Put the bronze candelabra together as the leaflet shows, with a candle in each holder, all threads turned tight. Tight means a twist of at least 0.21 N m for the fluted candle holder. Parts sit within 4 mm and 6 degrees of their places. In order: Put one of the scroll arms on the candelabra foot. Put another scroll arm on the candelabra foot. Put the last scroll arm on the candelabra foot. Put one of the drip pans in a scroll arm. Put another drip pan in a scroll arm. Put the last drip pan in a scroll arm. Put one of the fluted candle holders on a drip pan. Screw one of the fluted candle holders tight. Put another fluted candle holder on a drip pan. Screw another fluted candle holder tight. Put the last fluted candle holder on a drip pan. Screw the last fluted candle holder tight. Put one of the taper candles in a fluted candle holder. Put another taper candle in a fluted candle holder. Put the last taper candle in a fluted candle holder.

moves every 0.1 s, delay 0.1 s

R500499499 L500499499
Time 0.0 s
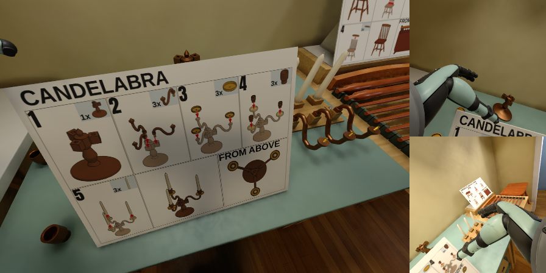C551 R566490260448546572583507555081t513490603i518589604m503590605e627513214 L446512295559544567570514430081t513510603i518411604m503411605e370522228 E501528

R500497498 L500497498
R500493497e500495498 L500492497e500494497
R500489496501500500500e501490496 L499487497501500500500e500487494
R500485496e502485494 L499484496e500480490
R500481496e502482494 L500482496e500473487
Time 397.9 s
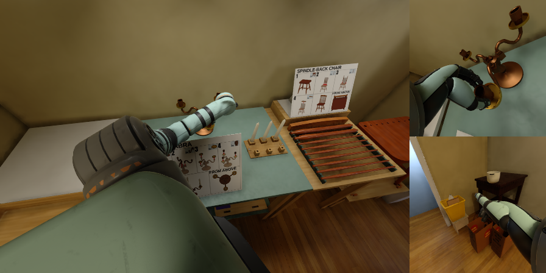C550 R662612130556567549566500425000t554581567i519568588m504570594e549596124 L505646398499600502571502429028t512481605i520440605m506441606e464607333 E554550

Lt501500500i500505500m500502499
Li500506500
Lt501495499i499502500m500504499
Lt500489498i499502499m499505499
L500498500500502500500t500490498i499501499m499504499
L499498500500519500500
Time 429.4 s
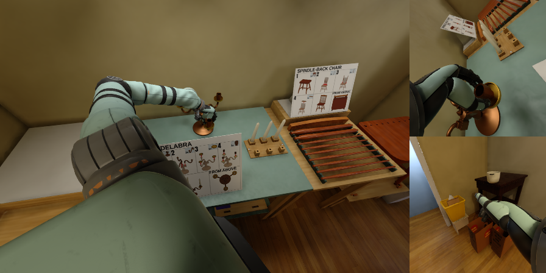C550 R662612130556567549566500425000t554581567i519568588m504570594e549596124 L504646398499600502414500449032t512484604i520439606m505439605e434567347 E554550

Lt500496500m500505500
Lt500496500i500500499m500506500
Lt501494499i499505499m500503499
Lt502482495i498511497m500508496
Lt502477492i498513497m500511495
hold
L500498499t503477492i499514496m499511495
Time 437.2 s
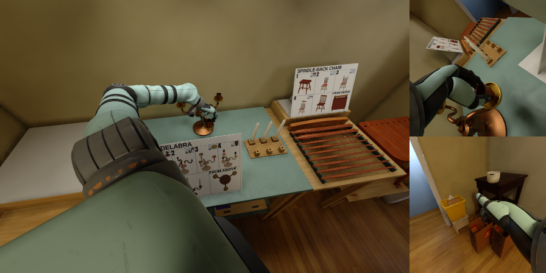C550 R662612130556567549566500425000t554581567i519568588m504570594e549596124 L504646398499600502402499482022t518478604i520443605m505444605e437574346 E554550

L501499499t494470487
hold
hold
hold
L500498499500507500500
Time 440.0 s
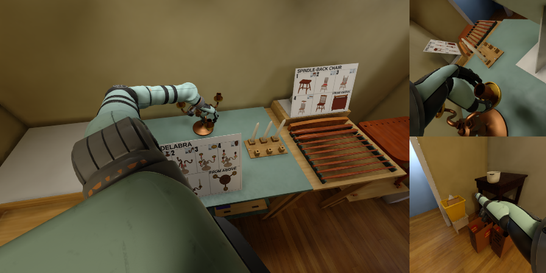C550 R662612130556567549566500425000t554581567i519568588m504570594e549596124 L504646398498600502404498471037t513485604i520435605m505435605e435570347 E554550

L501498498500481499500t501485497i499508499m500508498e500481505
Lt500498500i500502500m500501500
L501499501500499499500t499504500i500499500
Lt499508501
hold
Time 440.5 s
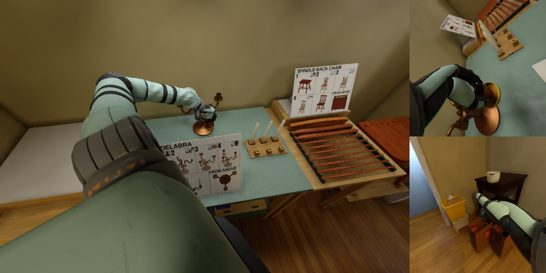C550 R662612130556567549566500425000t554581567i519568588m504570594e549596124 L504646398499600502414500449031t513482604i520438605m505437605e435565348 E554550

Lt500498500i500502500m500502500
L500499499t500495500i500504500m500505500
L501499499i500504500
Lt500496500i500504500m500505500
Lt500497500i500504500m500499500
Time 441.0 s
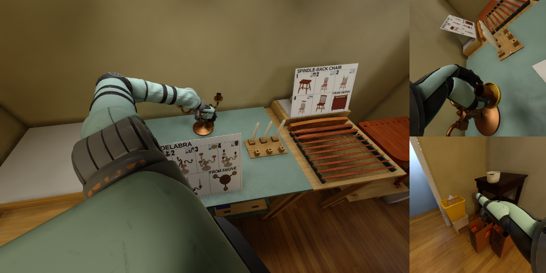C550 R662612130556567549566500425000t554581567i519568588m504570594e549596124 L505646398499600502414500450027t513480604i520441605m505441605e435565348 E554550

Lt500501500i500505500
L500498499500501501500t500495499i500502499m500503499
L499499500500508501500t501483495i499507498m500510497
L499499500500515500500t502481495i499508498m500511497
L500499500500518500500t502480494i498510498m500510497
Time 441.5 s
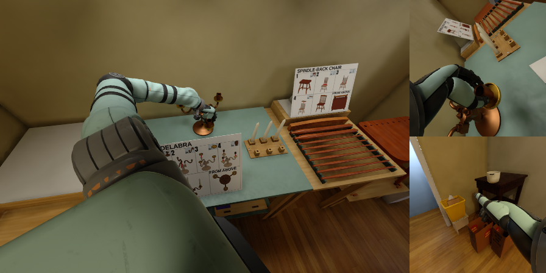C550 R662612130556567549566500425000t554581567i519568588m504570594e549596124 L504646398498600502408499460023t514478604i520443605m505442605e435567348 E554550

L500499500500520500500t501479493i498511497m500511496
L500499500500521500500t499479493m500510496
L500499500500519501500t498476491i499513496m500511496
L501499499500512501500t496473489i499515495m500511495
Lt495471488i499516495m500513495
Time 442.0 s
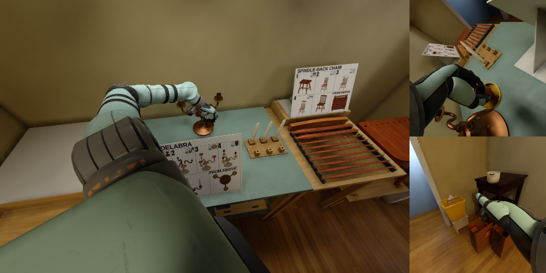C550 R662612130556567549566500425000t554581567i519568588m504570594e549596124 L505646398499600502400499492021t519477604i520443605m504444605e438574347 E554550

L500498499500501500500
L500498499t494471488
hold
L501499499500505500500t493471487i498514495
L501499499500514500500
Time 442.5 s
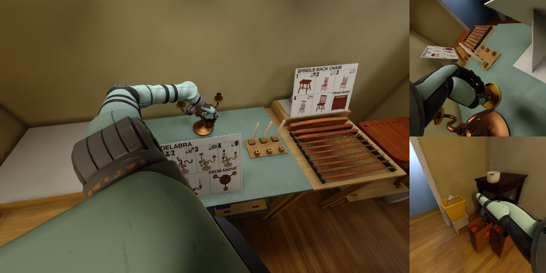C550 R662612130556567549566500425000t554581567i519568588m504570594e549596124 L505646398499600503400499495020t519477604i520444605m504444605e439574347 E554550

L501499499500515501500
L501499499t491472487
L500499500500503500500
L500498500
Lt490472488m501514494
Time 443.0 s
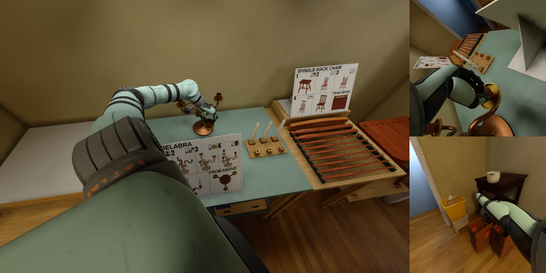C550 R662612130556567549566500425000t554581567i519568588m504570594e549596124 L505646398499600503400499508020t519476604i520444605m504444605e441576347 E554550

Lt496486495i499507498m501507497
Lt501500500i500500501m500501500
Lt500501500i500499500m500499500
Lt499501500i500498500m500498500
L500499499t498501500i500498499m500497500
Lt498502500i500497500m500497500
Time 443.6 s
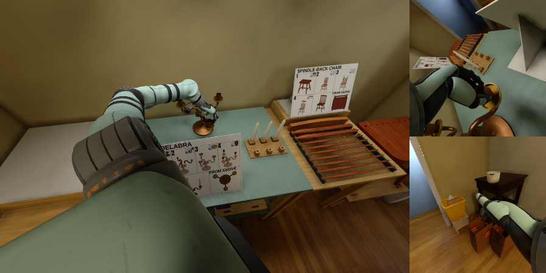C550 R662612130556567549566500425000t554581567i519568588m504570594e549596124 L505646397499600503400499508024t521479604i520442605m504442605e441576347 E554550

Lt496510500i500492500m500491500
Lt494511500m501493500
Lt495507500
Lt496502500m501499500
Lm501500500
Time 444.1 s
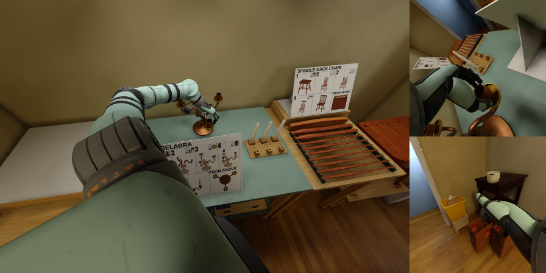C550 R662612130556567549566500425000t554581567i519568588m504570594e549596124 L505646397499600503400499509042t515488604i520434605m504433605e441576347 E554550

hold
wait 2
Rt502498501i500500502
Rt509483511i500505510m500503503
Rt506457527i500513516m500508507
Rt484433535i501518513m501515510
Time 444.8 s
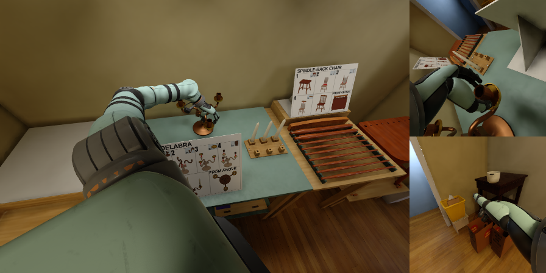C550 R662612130556567549566500425000t562566577i519574599m504574597e549596124 L505646397499600503400499509041t513488604i520434605m505433605e441576347 E554550

Rt453426527i501515506m501515508
Rt454445513i501507501m501508504
Rt471470501i500502500m501505502
Rt490487497
Rt494495498
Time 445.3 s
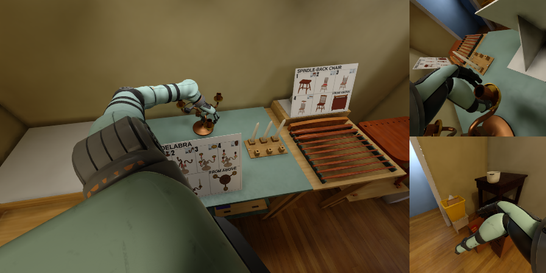C550 R662612130556567549566500425081t518492604i520589604m506589605e549596124 L505646397499600503400499509041t513488604i520434605m505433605e441576347 E554550

L500496500500497500500
L500490500500492500500
L500485500500488500500
L501480499499484500500
L513477499497483500500
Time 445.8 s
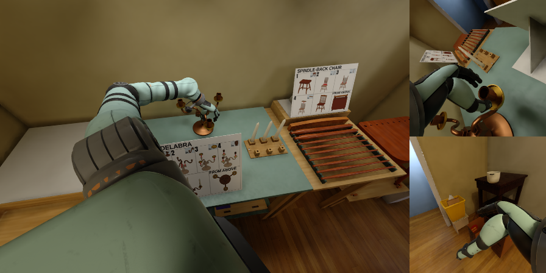C550 R662612130556567549566500425081t513490603i520589604m506590606e549596124 L505640397498600502400498491041t513488604i520434605m505433605e437570347 E554550

L534476498495485499500
L548478497493488498500
L554480497492491497500
L555480496492491497500
L555480493491491497500
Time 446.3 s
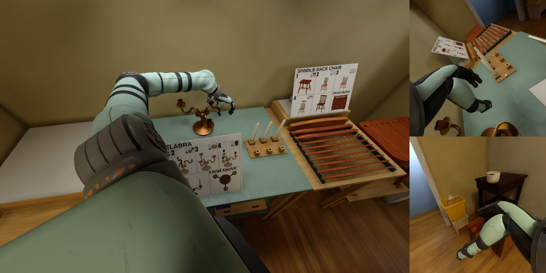C550 R662612130556567549566500425081t513490603i520589604m506590606e549596124 L530629395502599489405498468041t513488604i520434605m505434605e449567353 E554550

L553480489490490495500e533499508
L550479484488487494500
L545477478486485492500
L539477471485484490500
L532475468485483489500
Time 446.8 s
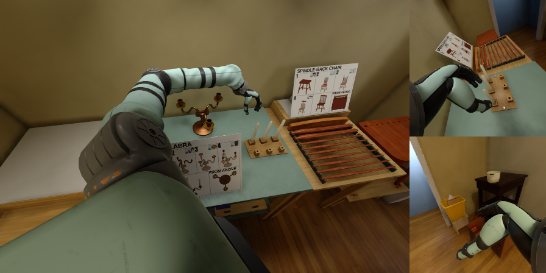C550 R662612130556567549566500425081t513490603i520589604m506590606e549596124 L557618385520593468416499446041t513488604i520434605m505434605e463566356 E554550

L527472467485482488500
L524468467485482487500
L521464469486482486500
L517461473488483485500
L512461476489485486500
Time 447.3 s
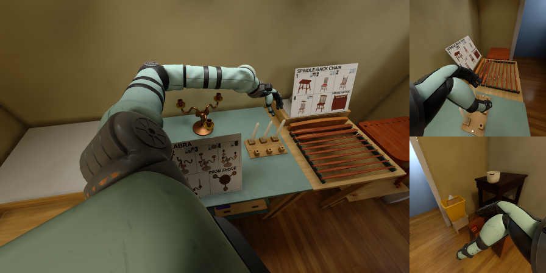C550 R662612130556567549566500425081t513490603i520589604m506590606e549596124 L572599367554574459439500421041t513488604i520434605m505434605e461562357 E554550

L507466480491488488500
L504472484494491491500
L502480490496493494500
L501491496498497497500
L500497499
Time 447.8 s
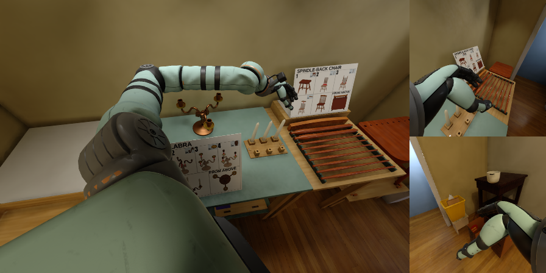C550 R662612130556567549566500425081t513490603i520589604m506590606e549596124 L575586360570561462452500412041t513488604i520434605m505434605e459564357 E554550

hold
hold
B500500503
B500499510
B500498520
B500497531
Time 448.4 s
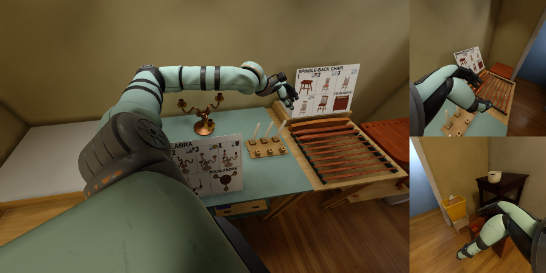C550 R662612130556567549566500425081t513490603i520589604m506590606e550596124 L575586360570561461452500413041t513488604i520434605m505434605e458564356 E554550

B500497542
B500496551
B500495558
B500494565
B500494571
